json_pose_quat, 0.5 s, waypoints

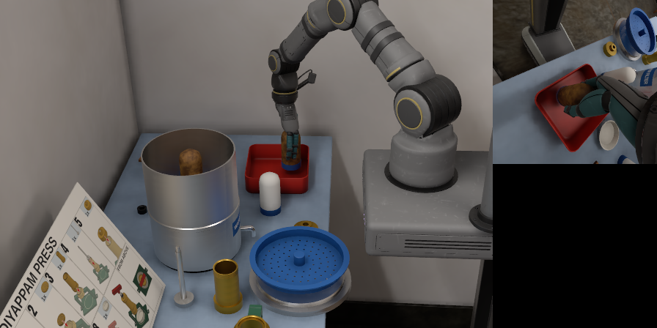R 358 -330 834, 14 -45 -88, -20 86 -47, 50, tips 15 34 105, 17 98 100, 2 96 106. Base. Camera 237 1311 1780, 12 -84 -53, -99 -11 -5
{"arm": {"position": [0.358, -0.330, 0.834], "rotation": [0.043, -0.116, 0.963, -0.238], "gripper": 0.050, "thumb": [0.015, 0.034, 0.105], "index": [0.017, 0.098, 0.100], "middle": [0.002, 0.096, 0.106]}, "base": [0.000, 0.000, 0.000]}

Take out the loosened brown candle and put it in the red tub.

{"arm": {"position": [0.358, -0.330, 0.814], "rotation": [0.044, -0.116, 0.963, -0.238], "gripper": 0.035, "thumb": [0.016, 0.056, 0.096], "index": [0.017, 0.088, 0.105], "middle": [0.003, 0.084, 0.108]}}
